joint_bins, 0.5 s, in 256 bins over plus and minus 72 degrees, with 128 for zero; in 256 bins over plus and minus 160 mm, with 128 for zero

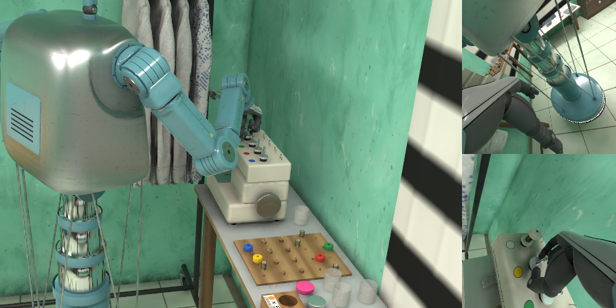R joints 36 18 -31 104 16 -88 27, 525 -139 969, 0 0 -100, 99 14 0, 11, tips 17 29 106, 18 65 108, 6 45 63. L joints -32 75 -25 132 65 -38 -59, 127 261 829, -1 9 -100, 8 99 9, 96, tips 15 12 123, 21 -106 124, 4 -106 125. Torso joints 382. Base. Camera -889 -1500 1752, 64 65 -40, 73 -68 6

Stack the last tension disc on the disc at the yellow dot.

128 128 128 128 128 128 128 45 128 122 129 126 135 130 128 127 132 128 128 128 128 128 128 128 255 128 128 128 128 128 128 128 128 128 128 128 128 128
